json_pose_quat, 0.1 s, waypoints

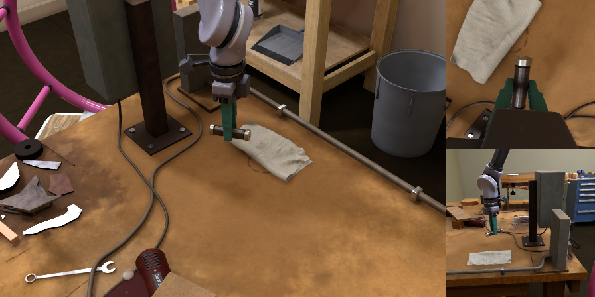R 517 -635 838, 0 0 -100, -17 -99 -1, 21. Camera 635 -1479 1514, -12 75 -65, 99 12 -4
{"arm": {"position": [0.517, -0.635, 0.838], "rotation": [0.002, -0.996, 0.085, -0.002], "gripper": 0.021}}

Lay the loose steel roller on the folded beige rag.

{"arm": {"position": [0.575, -0.589, 0.830], "rotation": [0.002, -0.985, 0.173, -0.001], "gripper": 0.012}}
